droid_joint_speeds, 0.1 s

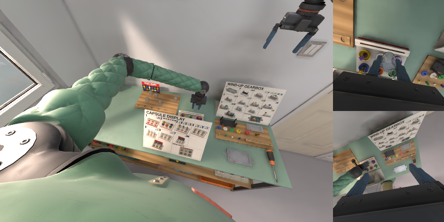R joints 105 44 -93 91 -80 97 -133, 851 -255 594, 0 0 -100, 0 -100 0, 110. L joints 77 27 -104 92 76 -71 79, 766 28 122, 0 0 -100, 16 -99 0, 38. Torso joints 866. Base. Head 22 52. Camera 138 26 837, 56 23 -79, 37 -93 -1

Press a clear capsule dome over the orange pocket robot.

[0.00, -0.01, 0.00, 0.00, 0.00, 0.00, 0.00, 0.00, 0.01, -0.18, -0.09, 0.06, -0.03, 0.03, 0.26, 0.68, -0.003, 0.000, 0.000, 0.00, 0.00, 0.00]
